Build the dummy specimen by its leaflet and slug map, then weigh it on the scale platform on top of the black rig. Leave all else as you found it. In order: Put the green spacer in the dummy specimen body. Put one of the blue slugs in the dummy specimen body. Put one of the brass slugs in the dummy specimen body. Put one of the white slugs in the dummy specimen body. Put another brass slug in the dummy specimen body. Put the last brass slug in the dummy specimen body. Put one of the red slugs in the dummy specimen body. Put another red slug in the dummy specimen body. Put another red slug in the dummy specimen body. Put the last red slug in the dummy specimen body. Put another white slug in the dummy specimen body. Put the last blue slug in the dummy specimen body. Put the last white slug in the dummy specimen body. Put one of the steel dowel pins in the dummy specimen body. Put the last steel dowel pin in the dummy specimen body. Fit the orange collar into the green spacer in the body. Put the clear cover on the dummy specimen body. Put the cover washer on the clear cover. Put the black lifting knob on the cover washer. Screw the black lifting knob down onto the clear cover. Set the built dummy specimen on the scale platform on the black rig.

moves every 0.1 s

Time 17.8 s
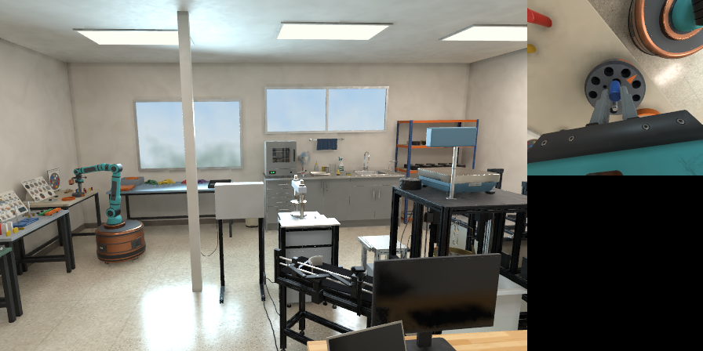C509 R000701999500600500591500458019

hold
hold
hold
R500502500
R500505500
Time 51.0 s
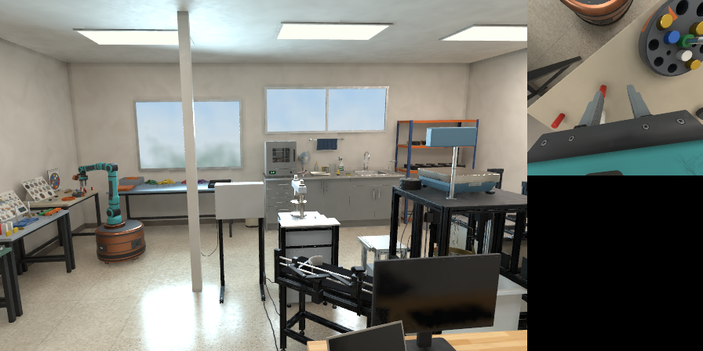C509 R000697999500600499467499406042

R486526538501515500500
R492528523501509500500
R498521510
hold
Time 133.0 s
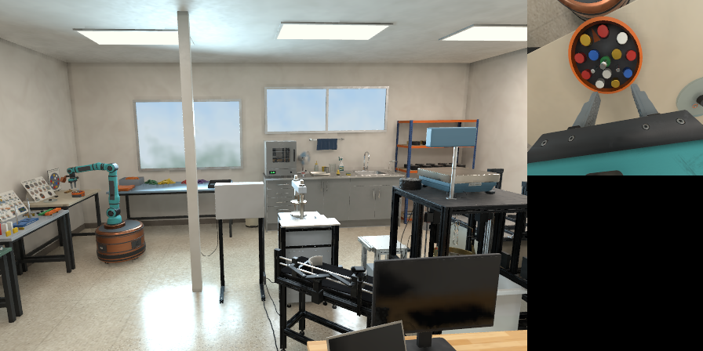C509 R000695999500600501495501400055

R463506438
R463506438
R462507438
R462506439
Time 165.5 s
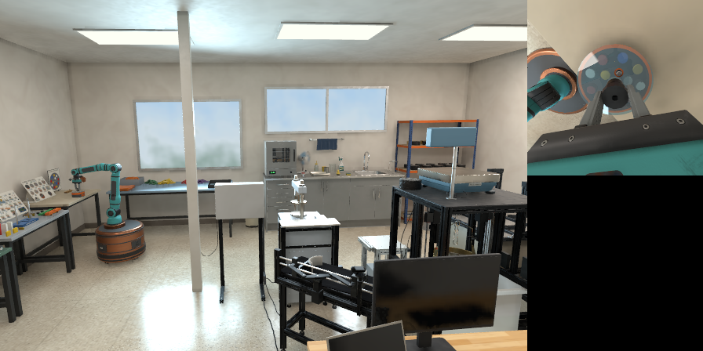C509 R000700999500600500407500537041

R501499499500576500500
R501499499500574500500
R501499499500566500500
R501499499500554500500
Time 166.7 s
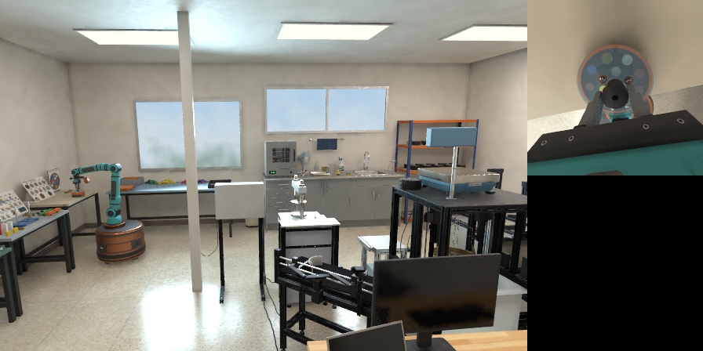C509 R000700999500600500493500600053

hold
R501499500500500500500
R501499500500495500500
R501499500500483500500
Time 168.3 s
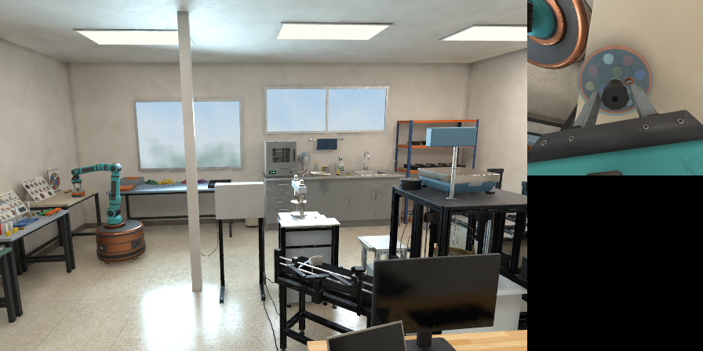C509 R000700999501600500425501434054

R501498500500425501500
R501498501500425500500
R501498501500425500500
R501499500500424500500
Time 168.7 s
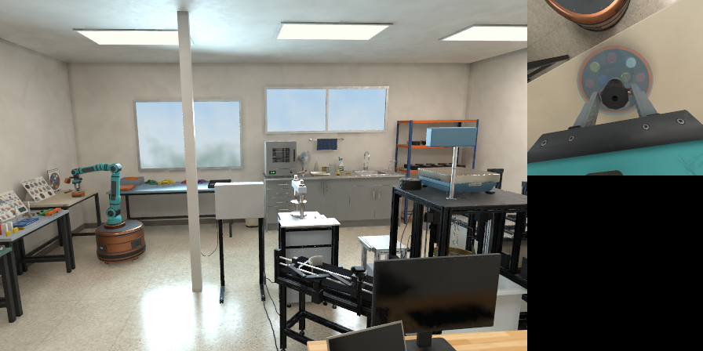C509 R000700999500600501498501400054

R501499500499424500500
R501499500499424500500
R501499500499425500500
R501499500500425500500
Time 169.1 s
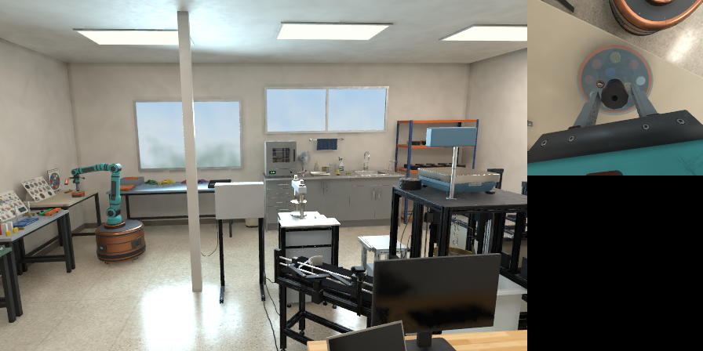C509 R000700999500600500565500424054

R501499500500425500500
R501499500500425500500
R501499500500424500500
R501499500500424500500
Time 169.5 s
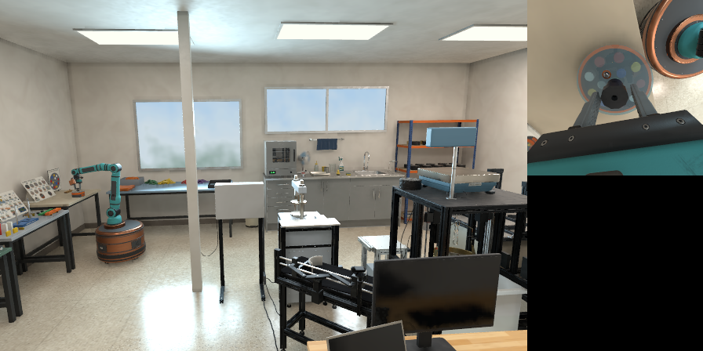C509 R000700999499600500600501506054

R501499500500424500500
R501499500500428499500
R500499500500438499500
R500499500500452499500
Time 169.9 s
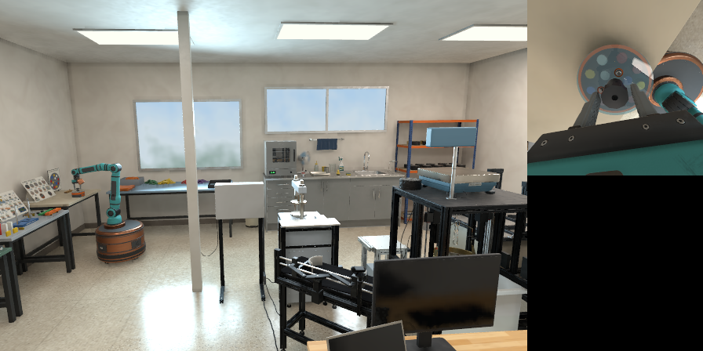C509 R000700999500600500568500574054

R501499500500470500500
R501499500500485500476
hold
hold
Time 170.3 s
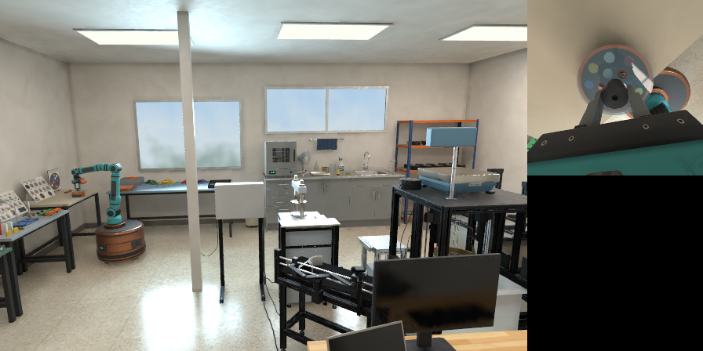C509 R000700999500600499552500585041

hold
R501499500500504500500
R501499500500515500500
R501499500500530500500
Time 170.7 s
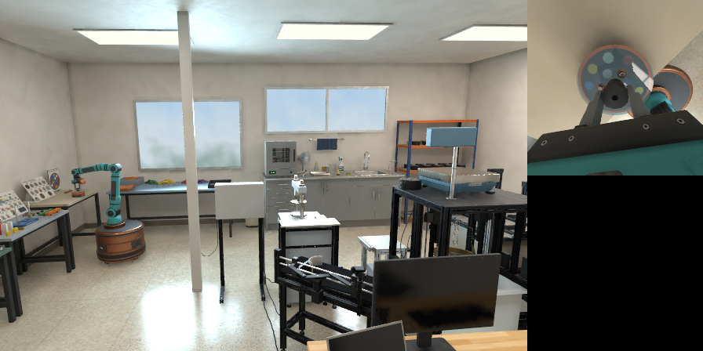C509 R000700999500600499559500581041

R501499500500548500500
R501499500500562500500
R501499500500570500500
R501499500500574500500
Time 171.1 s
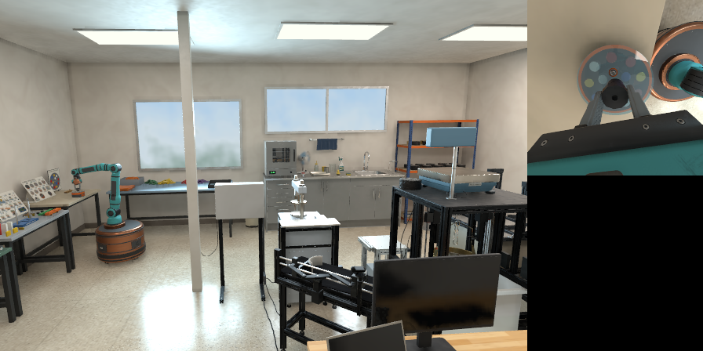C509 R000700999500600500596500529041

R501499500500575500500
R501499500500576500500
R501499500500576500500
R501499500500575500500
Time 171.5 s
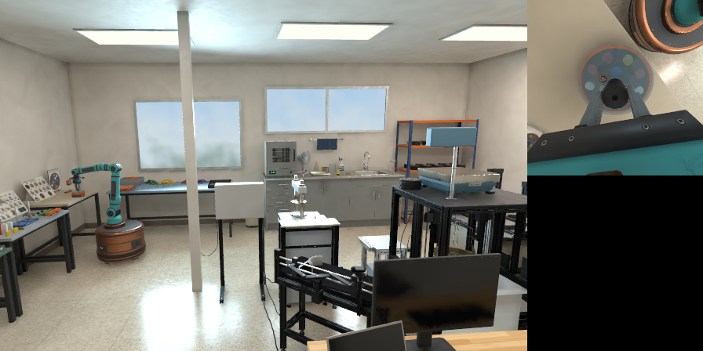C509 R000700999500600500586500449041

R502499500500575500500
R502499500500575500500
R502499500500576500500
R502499500500576500500
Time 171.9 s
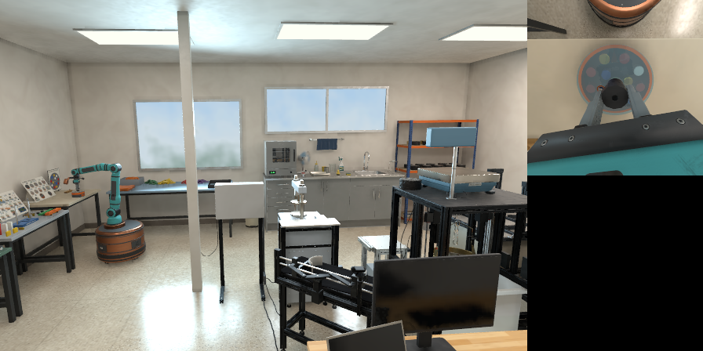C509 R000700999500600500531500405041

R502499500500576500500
R502499500500575500500
R502499499500575500500
R502499499500575500500
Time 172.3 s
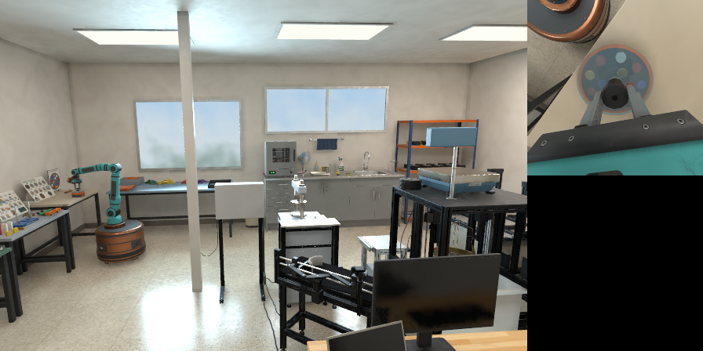C509 R000700999500600501442500419041

R502499499500576500500
R502499499500576500500
R502499499500576500500
R502499499500576500500
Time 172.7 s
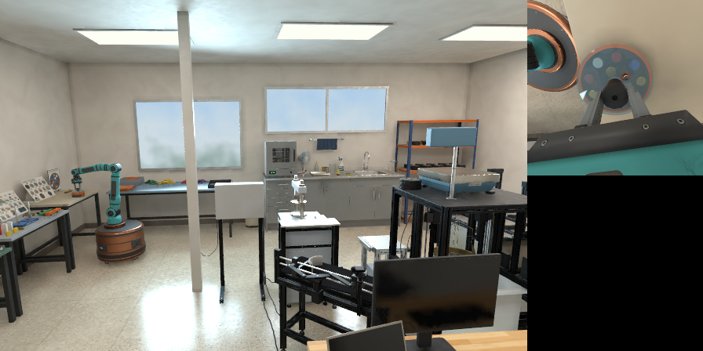C509 R000700999500600500401500488041

R502499499500576500500
R501499499500575500500
R501499499500575500500
R501499499500575500500
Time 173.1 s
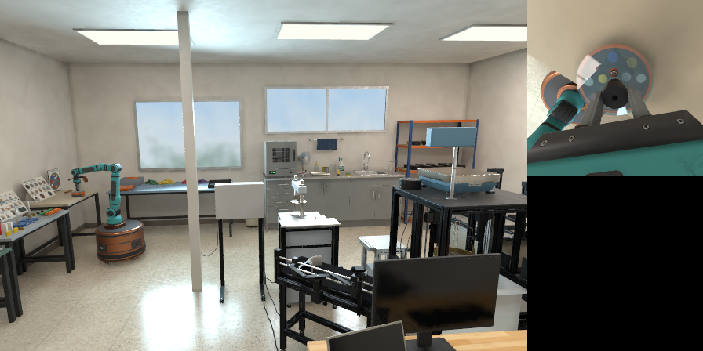C509 R000700999501600500424500565041

R501499499500574500500
R501499499500565500500
R501499499500552500500
R501499499500533500500
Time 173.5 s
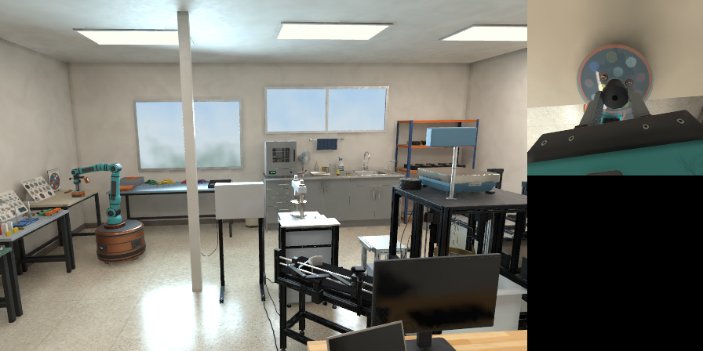C509 R000700999501600500483500599041

hold
R501499499500507500500
hold
hold
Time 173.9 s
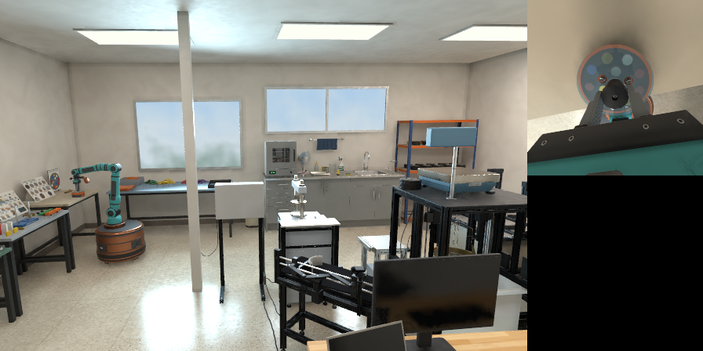C509 R000700999500600500493500600041

hold
hold
R501499499500499500513
hold
hold
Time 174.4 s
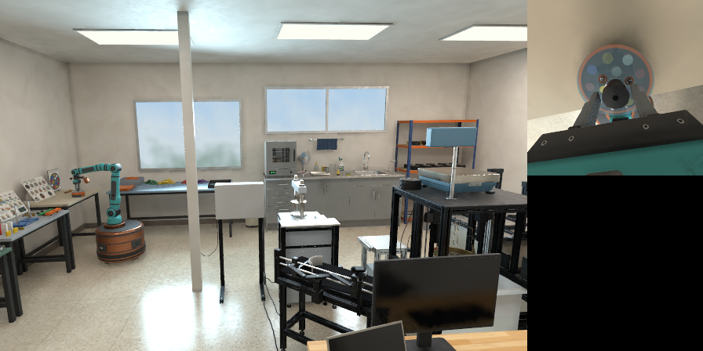C509 R000700999501600500493500600054

hold
R501499501500493500500
R501499501500482500500
R501499500500465501500
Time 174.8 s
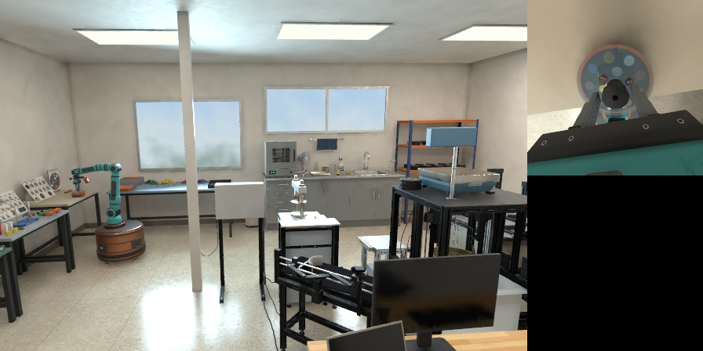C509 R000700999501600500483500598054

R501499500500448501500
R501499500500435501500
R501499500500428500500
R501499500500425500500
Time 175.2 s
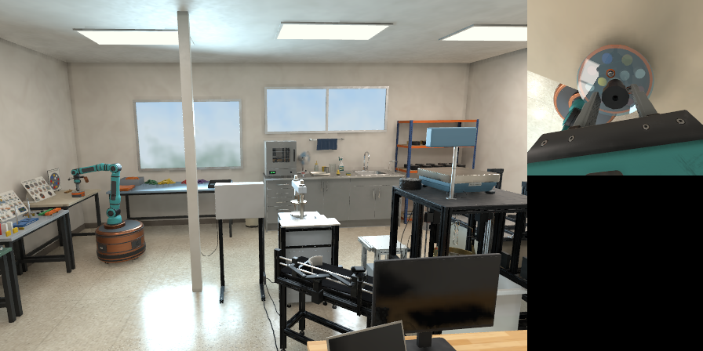C509 R000700999500600500424501565054

R501499500500424500500
R501499500500424501500
R501499500500425501500
R501499500500425501500
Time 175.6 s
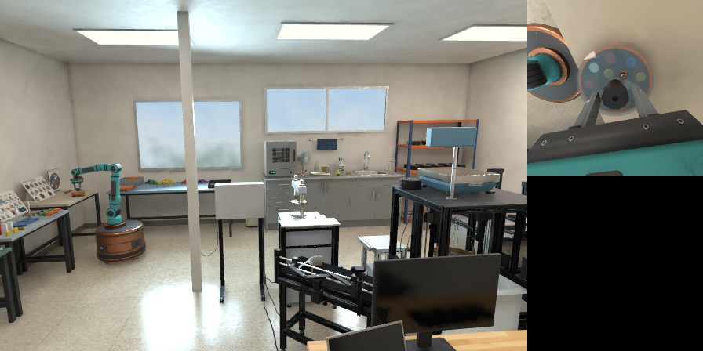C509 R000700999501600500400501498054

R501498500500425501500
R501498500500424501500
R501499500500424501500
R501499500500424501500
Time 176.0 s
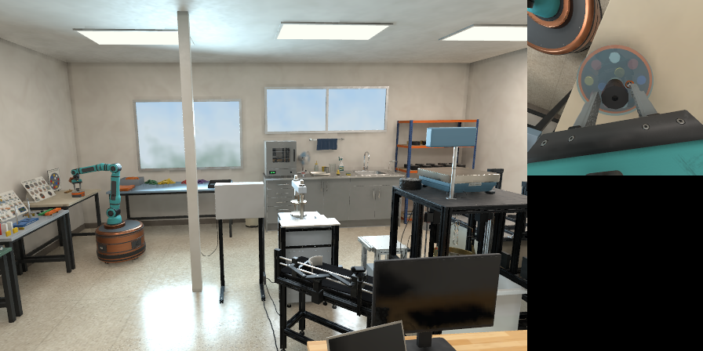C509 R000700999500600500442500419054

R501499500500425500500
R501499500500425500500
R501499500500425500500
R501499500500425500500
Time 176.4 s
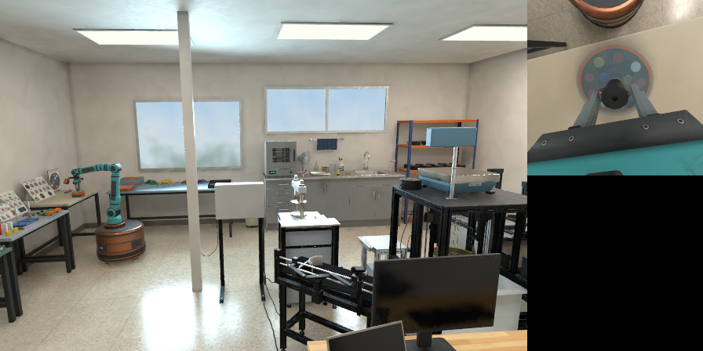C509 R000700999500600501520501402054

R501499500499424500500
R501499500499424500500
R501499500499424500500
R501499500500425500500
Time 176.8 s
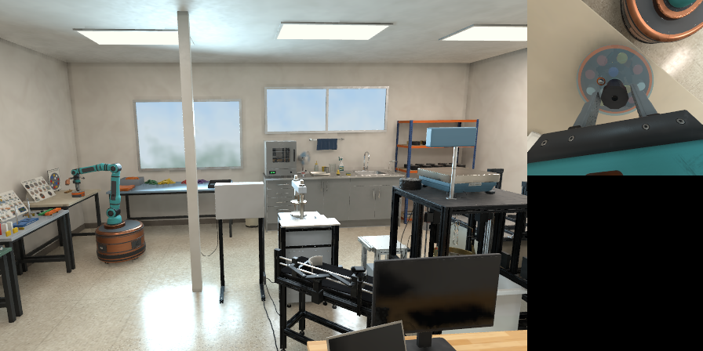C509 R000700999500600500586500449054

R501499500500425500500
R501499500500425500500
R501499500500425500500
R501499500500424500500
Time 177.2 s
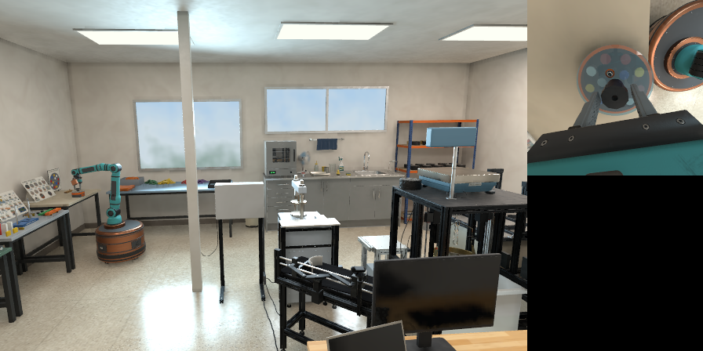C509 R000700999499600500596501529054

R501499500500428500500
R501499500500438499500
R501499500500454499500
R501498500500472500500
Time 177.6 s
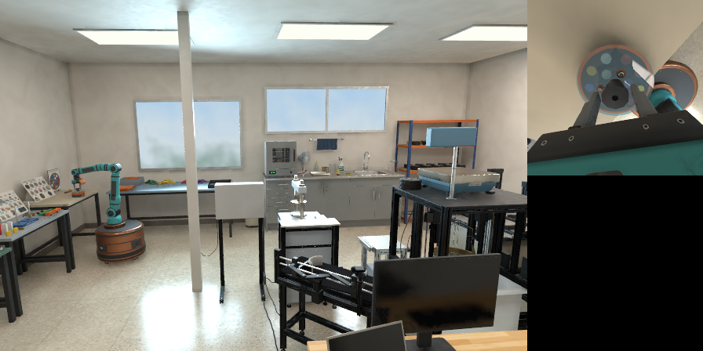C509 R000700999500600499562500578054

R501498500500487500476
hold
R501499500
hold
R501499500501505500500
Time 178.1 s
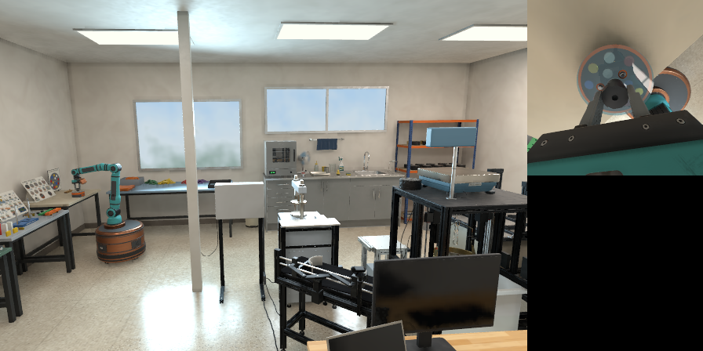C509 R000700999500600499553501585041

R501499500501516500500
R501499500501531500500
R501499500500549500500
R501499500500563500500
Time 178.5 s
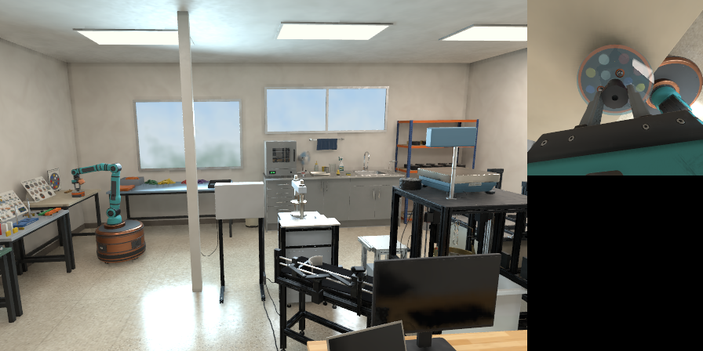C509 R000700999500600499568501573041

R501499500500571500500
R501499500500574500500
R501499500500575500500
R501499500500576499500
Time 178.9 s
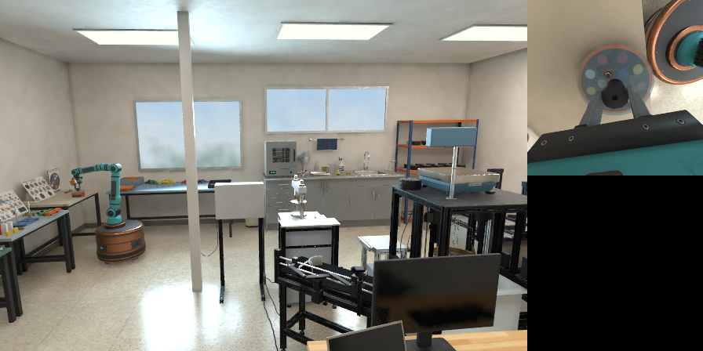C509 R000700999499600500600501496041

R501499500500576499500
R502499500500576499500
R502499500500575500500
R502499500500575500500
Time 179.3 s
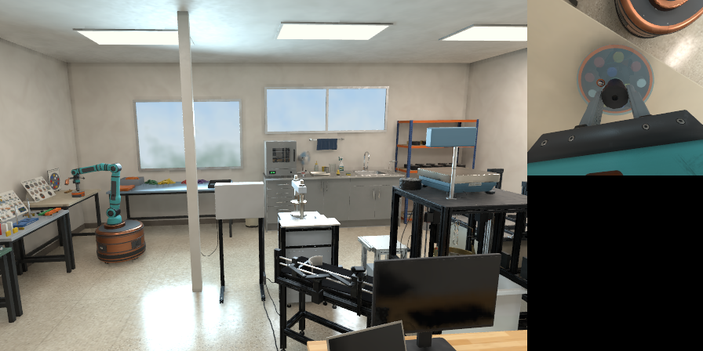C509 R000700999499600500572501431041

R502499500500575500500
R502499500499576500500
R502499500499576500500
R502499500499576500500
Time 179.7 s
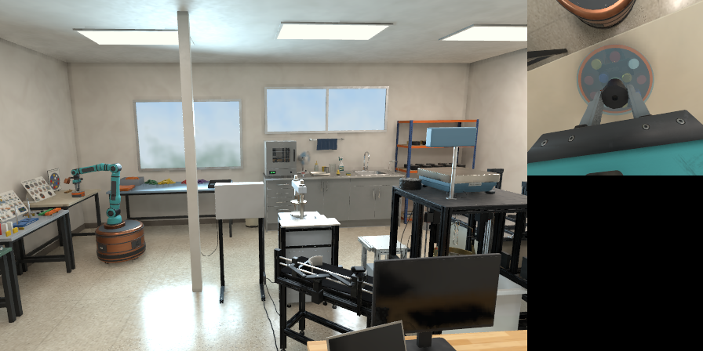C509 R000700999500600501487501401041

R502499499499575500500
R502499499499575500500
R502499499499576500500
R502499499500576500500
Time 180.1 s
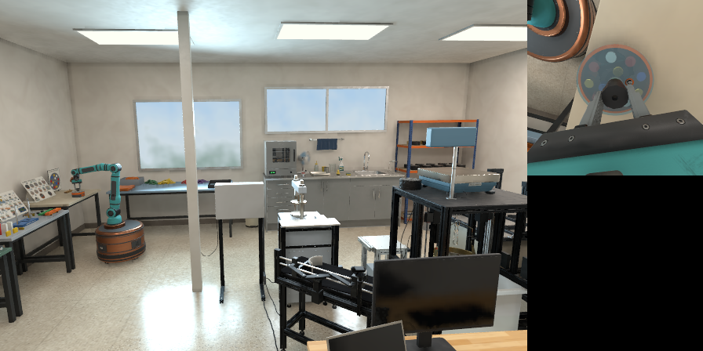C509 R000700999500600501425501434041

R502499499500576500500
R502499499500575500500
R502499499500575500500
R501499499500576500500
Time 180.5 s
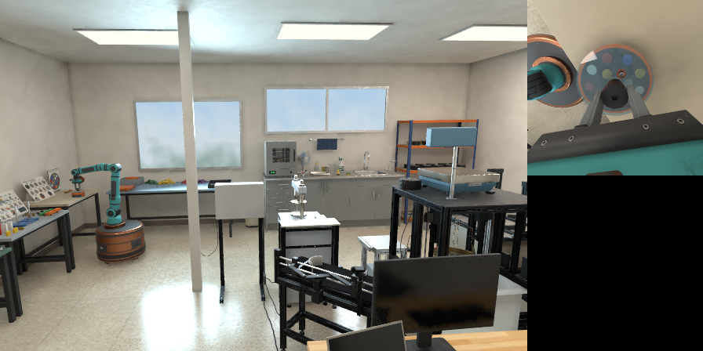C509 R000701999501600500401501511041

R501499499500576500500
R501499499500576500500
R501499499500573500500
R501499499500563500500
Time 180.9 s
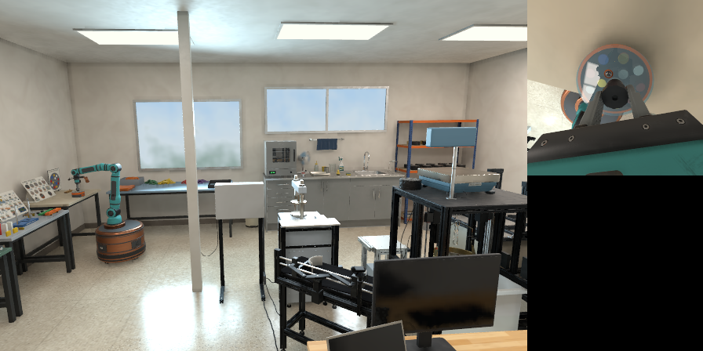C509 R000701999501600500449500586041

R501499499500550500500
R501499499500532500500
hold
hold
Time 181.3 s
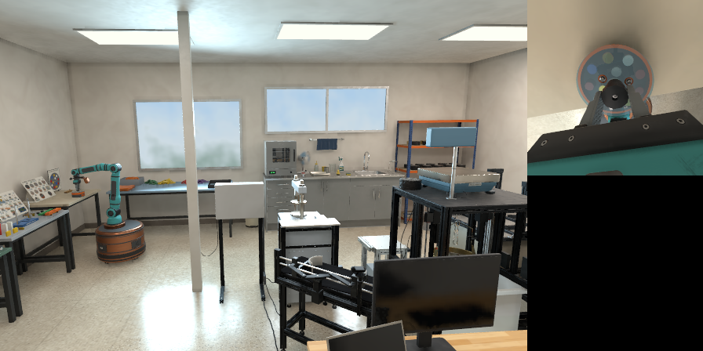C509 R000701999501600500492500600041

hold
hold
R501499500500500500513
hold
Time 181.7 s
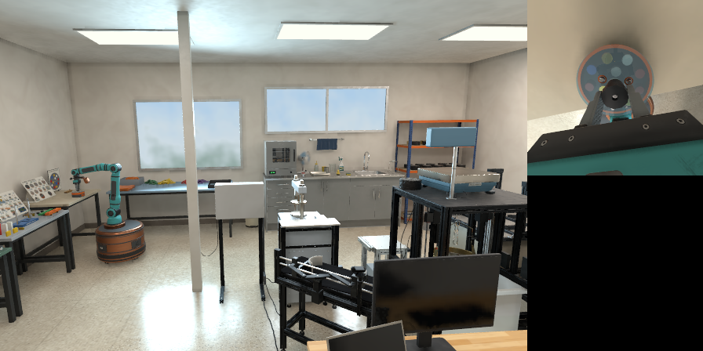C509 R000701999500600500493500600041

hold
hold
R501499500
R501499500500492500500
R501499500500480501500
